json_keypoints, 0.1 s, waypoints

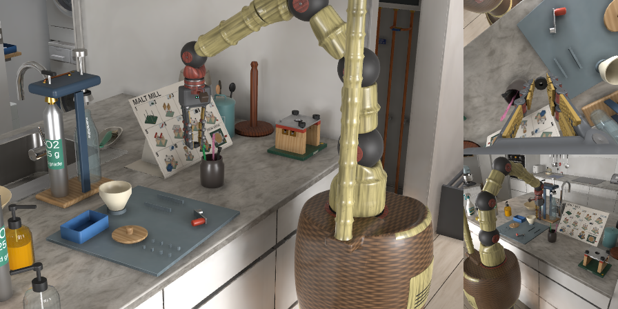R 572 79 206, 0 1 -100, 46 89 1, 26. Base. Camera -794 1714 990, 56 -75 -36, -80 -60 0
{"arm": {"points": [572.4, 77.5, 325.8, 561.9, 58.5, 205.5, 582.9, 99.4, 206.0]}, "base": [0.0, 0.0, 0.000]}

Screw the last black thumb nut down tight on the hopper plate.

{"arm": {"points": [573.0, 10.2, 349.2, 571.4, -7.2, 229.1, 574.1, 29.3, 229.3]}, "base": [0.0, 0.1, 0.001]}
